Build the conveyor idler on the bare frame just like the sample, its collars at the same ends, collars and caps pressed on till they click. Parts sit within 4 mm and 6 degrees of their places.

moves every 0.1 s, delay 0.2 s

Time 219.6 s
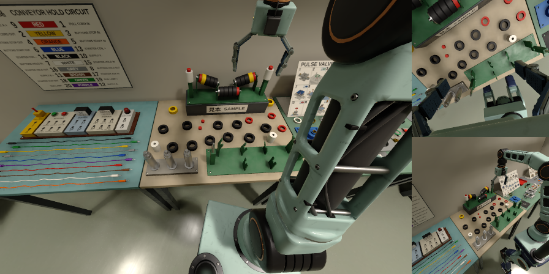C554 R543568373500600500598500480138e538506285

hold
B501498502
B504493509
B508486518
B512479526
B515473533
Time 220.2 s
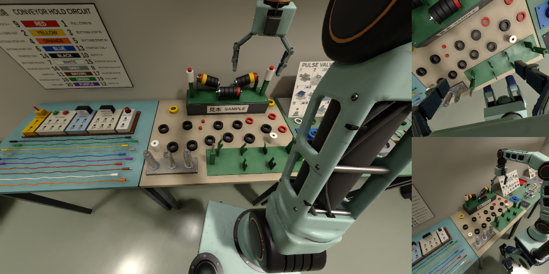C554 R543568373500600500598500480138e537506285

B517470537
B518468540
B518469540
B517470538
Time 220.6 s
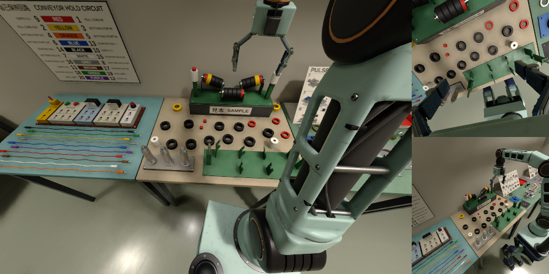C554 R543568373500600500598500480138e536506285

B516472535
B514476530
B510482523
B506488515
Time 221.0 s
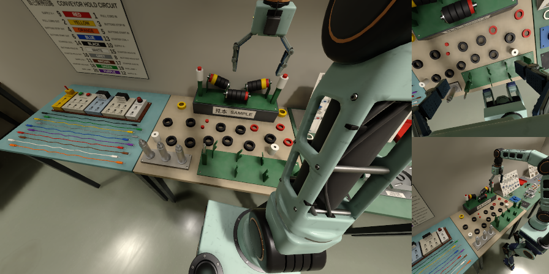C554 R542568373500600500598500480138e536506285

hold
hold
hold
hold
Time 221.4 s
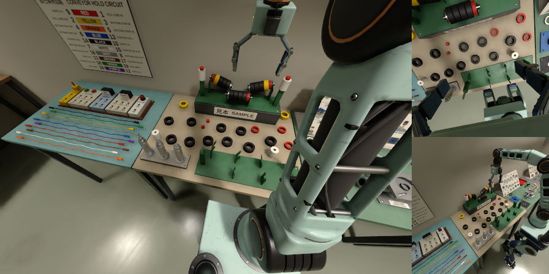C554 R542568373500600500598500480138e538506285

hold
hold
hold
R501513501500503500500
R503528503500506500460
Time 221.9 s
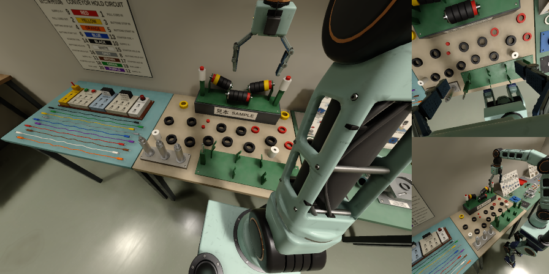C554 R543568373500600500598500480138e538506285

R504541505500509500460
R505549506500511500460
R505553506500512500460
R505553506500512500462
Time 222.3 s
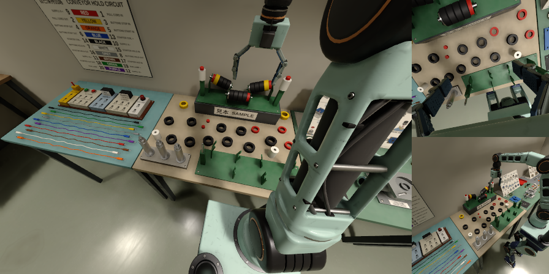C554 R544579374500600500596500471125e538506286

R505552506501511499500
R505553505501512499500
R505552505500512500500
R505553506500512500500
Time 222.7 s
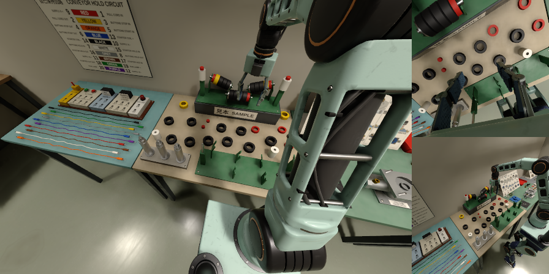C554 R546603377500600500589500455074e537509293

R506553507501512500500
R505552506501511500500
R505553505501512500500
R504551505500511500500
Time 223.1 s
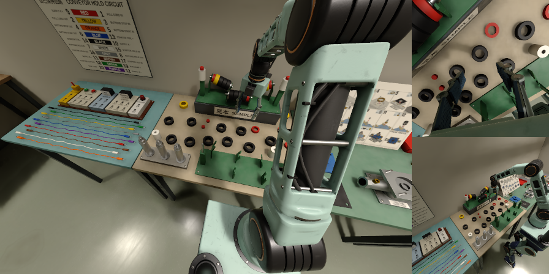C554 R548626379500600499579500439074e537515303

R503541504500508500500
R503530503501505500500
R501514501
R500504500
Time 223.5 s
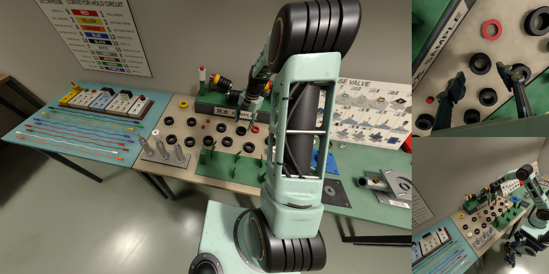C554 R550648381500600499568499427074e537524314

hold
hold
R499509499
R499519498
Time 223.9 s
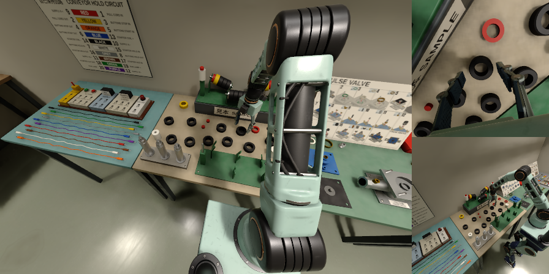C554 R550652382500600500567500426074e537525316

R500520499
R500515499
R500508500
hold
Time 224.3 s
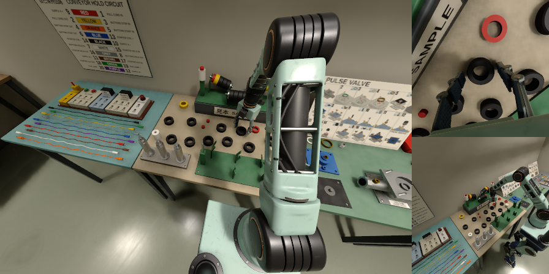C554 R550659381500600500567500426074e538528318

hold
R500499500500500500460
R500500500500500500460
R500500500500500500460
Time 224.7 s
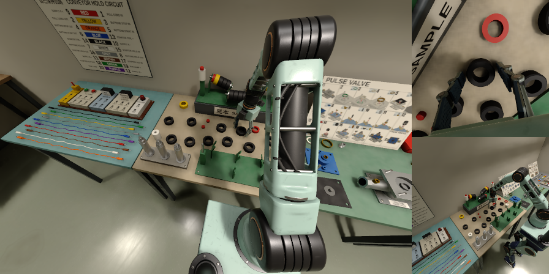C554 R550660381500600500567500426074e538529319

R500500499500500500460
R500500500500500500490
R500500500500500500490
R500498500500500500490
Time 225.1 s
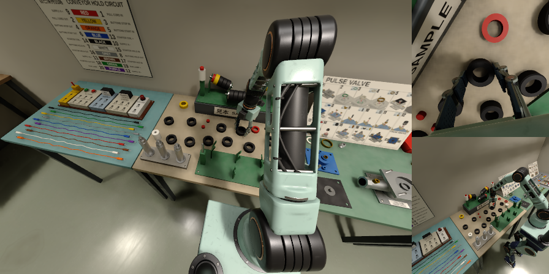C554 R550660381500600500567500426059e538529319

R497487499
R491476498
R477469494
R463467490
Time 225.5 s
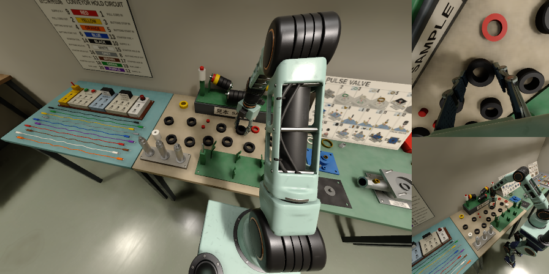C554 R549656381500600500567500426058e537528318

R455470488
R453474487
R452477487
R450478487
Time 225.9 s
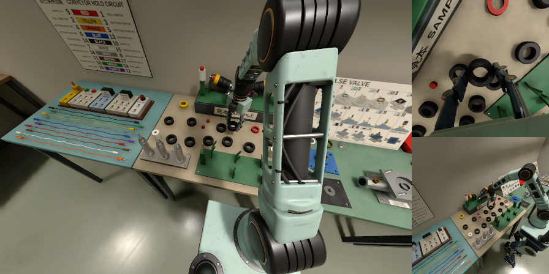C554 R533643377500600501567500426058e531519308

R449480487
R450481487
R450482487
R450483487
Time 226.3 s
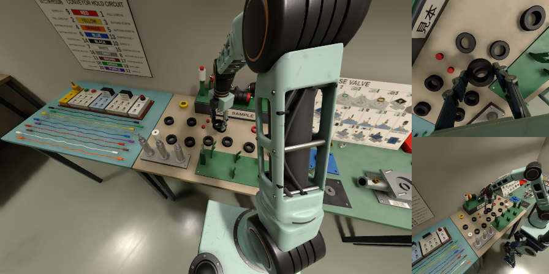C554 R511633370500600500567500426058e523514299

R449483487
R447483487
R448485486500500500500
R449486486
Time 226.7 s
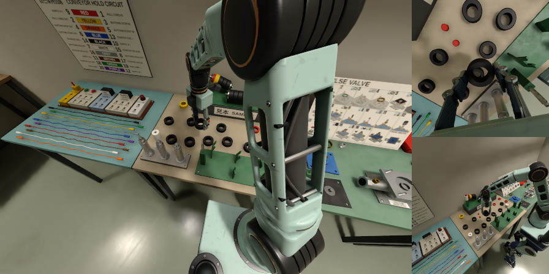C554 R489626364500600500567500426058e517512293

R448486486
R447487486
R447489487
R448490487
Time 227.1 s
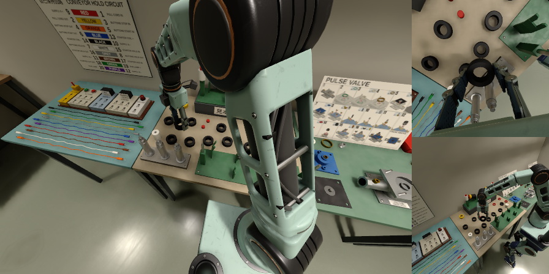C554 R466619358500600500567500426058e510513290

R447491486
R449494486
R459500489
R472505493
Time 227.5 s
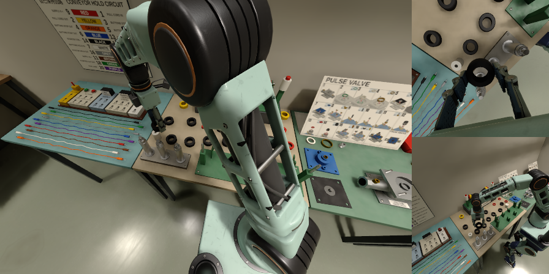C554 R442615351500600500567500426058e500517290

R486505496
R496502499
hold
hold
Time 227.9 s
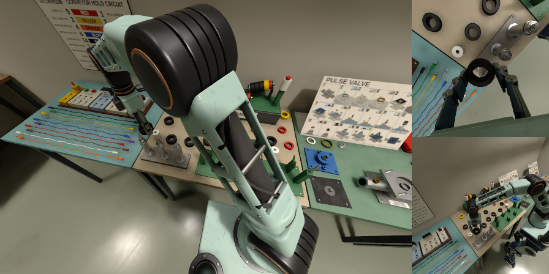C554 R432617348500600500567500426058e493522290

hold
R493501493
R486503486
R483509484
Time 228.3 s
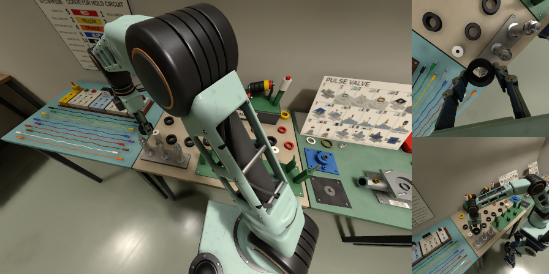C554 R432616348500600500567500426058e493521290

R486514486
R491517491
R496517496
R500516499
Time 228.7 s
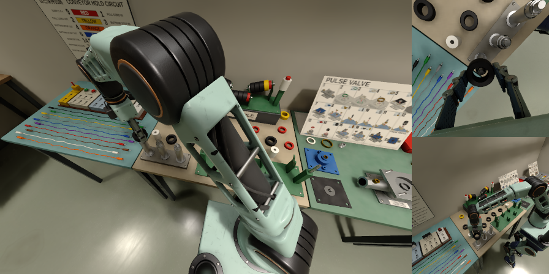C554 R425621342500600500567500426058e490523289

R500514500
R500515500
R500519500
R500529500e490509502
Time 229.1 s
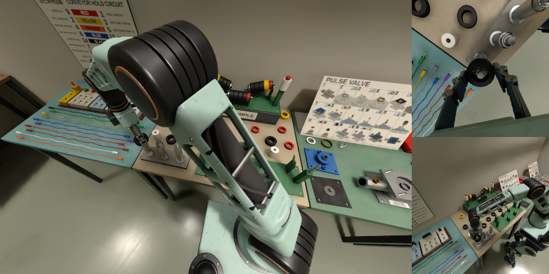C554 R425628341500600500567500426058e488525289

R500538500
R500541500
R500538501
R500527500
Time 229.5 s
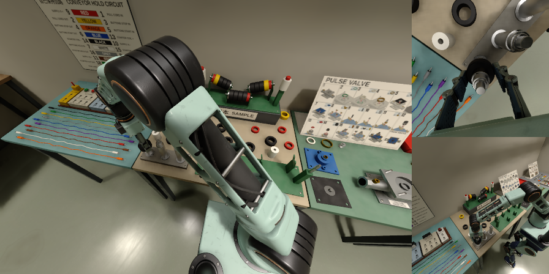C554 R425642341500600500567500426058e484529291

R500517500
R500508500
hold
hold
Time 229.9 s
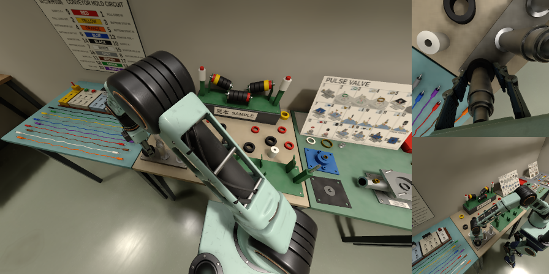C554 R425653341500600500567500426058e481534294

R500500500500500500515
hold
hold
hold
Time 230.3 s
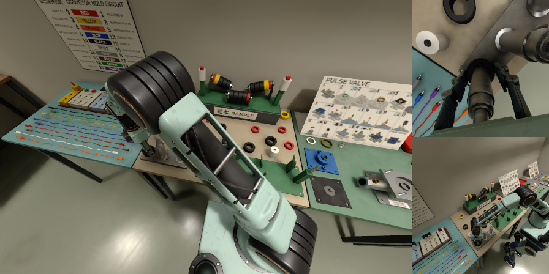C554 R425653341500600500567500426066e481534294

R500494500
R500482500
R501468500
R502457501
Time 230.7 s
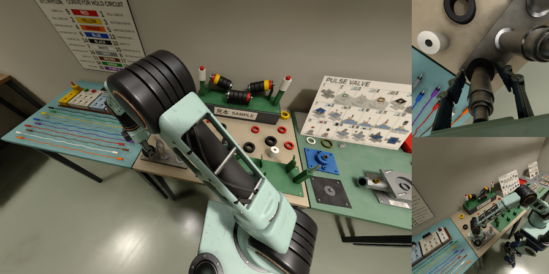C554 R425651341500600500567500426074e481534293

R504451503
R506448505
R510450508
R514453512
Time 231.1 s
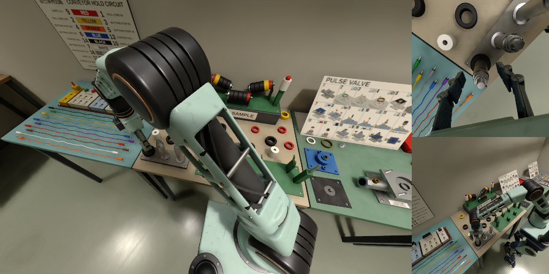C554 R426632342499600500567500426074e486526290

R521461518
R529472525
R534486530
R536502533
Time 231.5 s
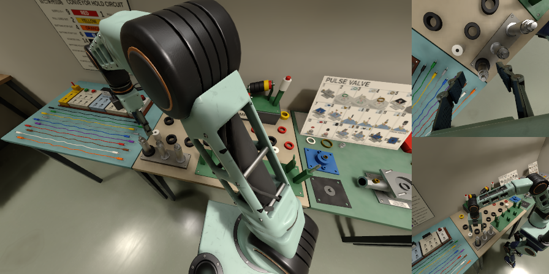C554 R434613349500600500567500426074e494520289

R535515533
R533523532
R532527531
R530530530
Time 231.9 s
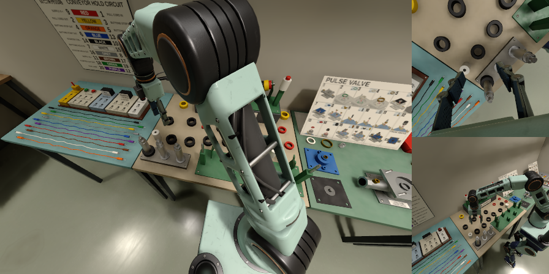C554 R449615363499600500567500426074e499520294

R528532530
R526533530
R524533530
R522533531
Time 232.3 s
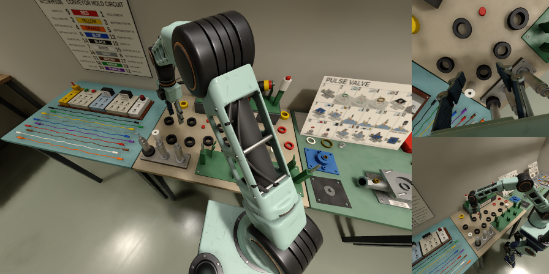C554 R462628376500600499567500426074e501525304

R521534531
R519534533
R516530530
R510522524
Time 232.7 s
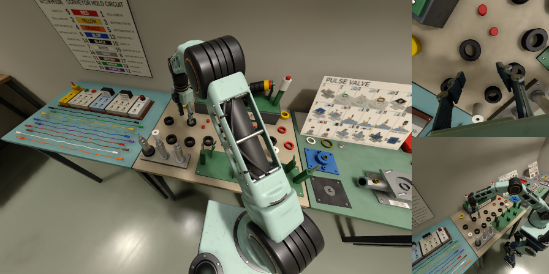C554 R471643390500600499567500426074e503536315

R505512515
R501504506
hold
R500499500
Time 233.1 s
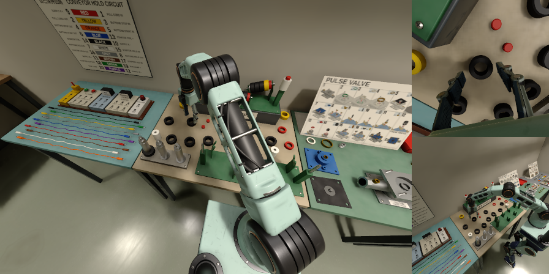C554 R475652399500600499567500426074e504547324

hold
R500506499
R500515498
R499520497
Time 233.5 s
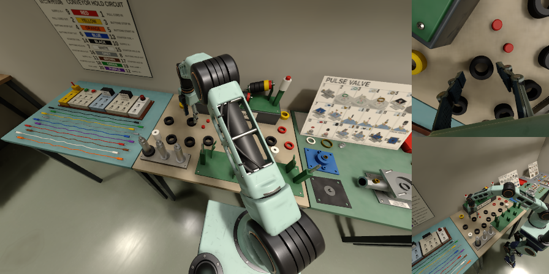C554 R475652400500600500567500426074e504547324

R499518499
R500512499
hold
hold
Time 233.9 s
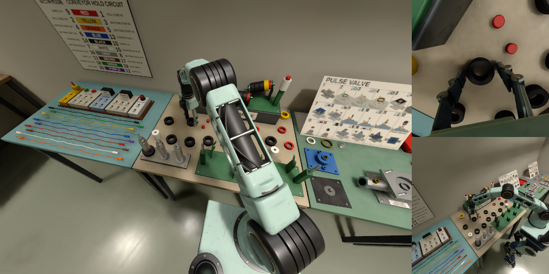C554 R475659399500600500567500426074e503549325

hold
R500500500500500500460
R500500500500500500460
R500500500500500500460
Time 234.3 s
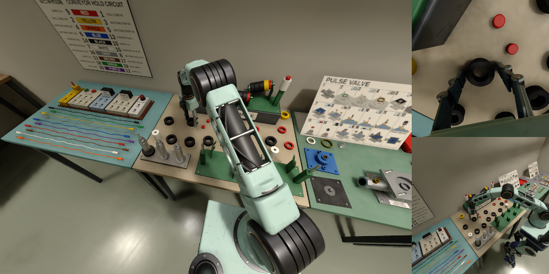C554 R475660399500600500567500426074e503550325

R500500500500500500460
R500500500500500500490
R500500500500500500490
R499493499500500500490
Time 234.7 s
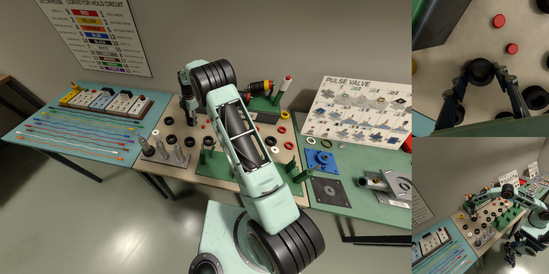C554 R475660399500600500567500426058e503550325

R498481498
R493470492
R484464481
R476463473
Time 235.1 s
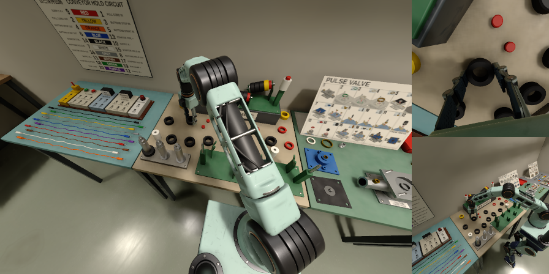C554 R474654398499600500567501426058e503548324

R473466469
R472470466
R471473465
R470475465
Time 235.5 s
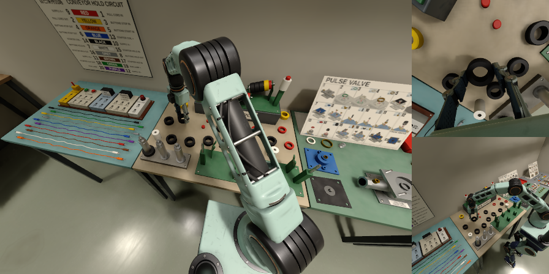C554 R464639386500600501567501426058e500536314

R469477465
R469478464
R469478463
R468479463
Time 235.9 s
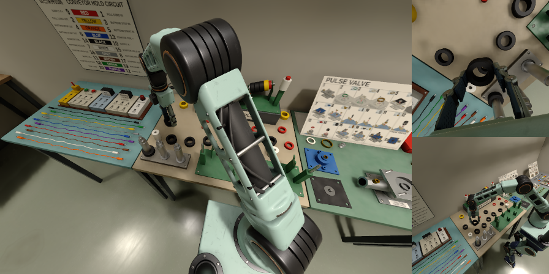C554 R451628370500600500567501426058e497527303

R468480463
R471483467
R477486474
R486492484
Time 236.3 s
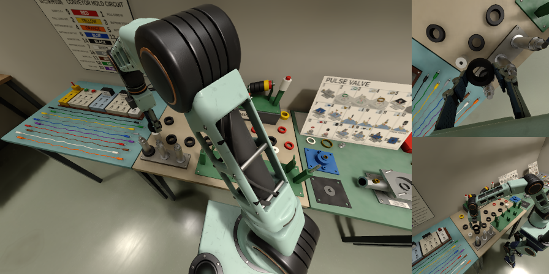C554 R437619353500600500567500426058e494522293

R495497494
R499500499
hold
hold
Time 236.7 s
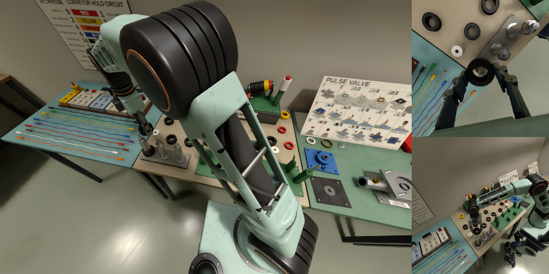C554 R432616348500600500567500426058e493521289

hold
R493501494
R485504487
R481510484
R484516487
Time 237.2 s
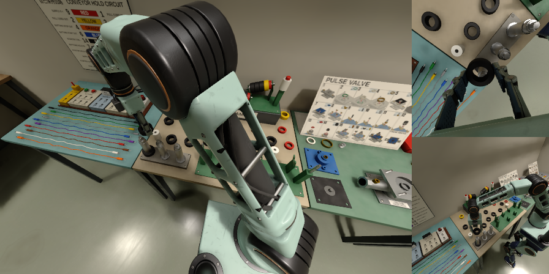C554 R431617347500600500567500426058e492521289

R491517493
R497517497
R500515500
R501515501
